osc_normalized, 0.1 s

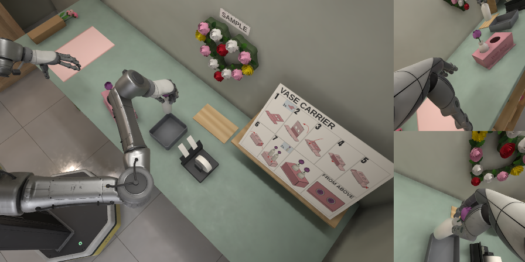R 688 -345 1001, 2 -2 -100, 89 -45 3, 14, tips 16 33 134, 25 65 136, 7 62 136, -11 58 131. L 547 156 943, 8 -6 -99, -81 57 -10, 104, tips 8 19 130, 26 -127 128, 6 -132 132, -14 -129 126. Base. Camera 298 -764 1930, 33 23 -91, 57 -82 0

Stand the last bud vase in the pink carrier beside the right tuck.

[-0.066, 0.138, 0.002, 0.000, -0.013, 0.015, 0.99, 0.000, 0.000, 0.000, 0.000, 0.000, 0.000, 0.000, 0.000, 0.000, 0.000, 0.000, 0.000, 0.001, 0.002, -0.001, 0.000, 0.000, 0.000, -0.99, 0.000, 0.000, 0.000, 0.000, 0.000, 0.000, 0.000, 0.000, 0.000, 0.000, 0.000, 0.000, 0.000, 0.000, 0.000]
